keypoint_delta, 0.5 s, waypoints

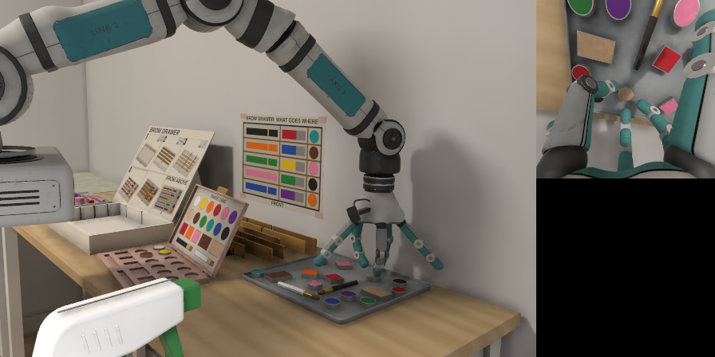R 216 309 932, 0 100 0, 4 0 100, 39, tips 0 -29 147, 112 -36 129, 16 21 147, -15 21 147, -113 -37 129. Base. Camera 347, 0 15 99, 100 -2 0

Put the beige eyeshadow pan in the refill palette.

R503502502498500510498500490t500507498i497500503m496495498r504495498l503501503 B500500500
